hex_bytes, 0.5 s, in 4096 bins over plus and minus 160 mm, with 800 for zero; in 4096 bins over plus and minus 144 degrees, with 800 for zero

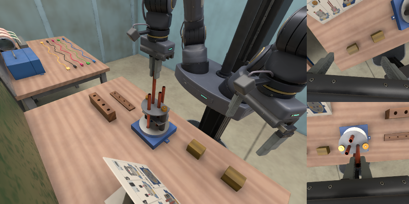R 18 253 462, -1 100 0, -69 -1 73, 12. L 244 270 232, -1 100 0, -19 0 98, 110. Base. Camera 552, 3 64 77, 100 -5 0

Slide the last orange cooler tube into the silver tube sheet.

7F47FEAF3800800800FFF800800800800800800005800800800
